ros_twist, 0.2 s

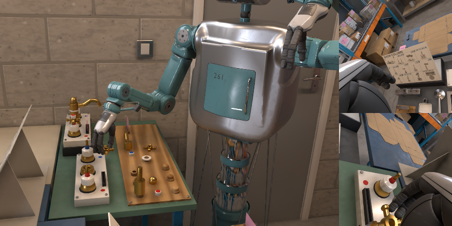R 476 -298 122, -1 0 -100, 99 10 -1, 28, tips 15 25 124, 21 67 125, 4 68 126. L 401 318 531, 0 0 -100, -100 0 0, 96, tips 15 12 123, 21 -106 124, 4 -106 125. Base. Camera 1289 598 696, -75 -56 -34, -61 79 3

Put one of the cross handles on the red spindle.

right_twist: {linear: {x: 0.254, y: 0.079, z: 0.047}, angular: {x: 0.04, y: 0.00, z: -0.06}}
right_gripper: {position: 0.013}
right_thumb: {thumb_x: 0.000, thumb_y: 0.000, thumb_z: 0.000}
right_index: {index_x: 0.000, index_y: 0.000, index_z: 0.000}
right_middle: {middle_x: 0.000, middle_y: 0.000, middle_z: 0.000}
left_twist: {linear: {x: 0.000, y: 0.000, z: 0.000}, angular: {x: 0.00, y: 0.00, z: 0.00}}
left_gripper: {position: 0.096}
left_thumb: {thumb_x: 0.000, thumb_y: 0.000, thumb_z: 0.000}
left_index: {index_x: 0.000, index_y: 0.000, index_z: 0.000}
left_middle: {middle_x: 0.000, middle_y: 0.000, middle_z: 0.000}
cmd_vel: {linear: {x: 0.000, y: 0.000}, angular: {z: 0.00}}
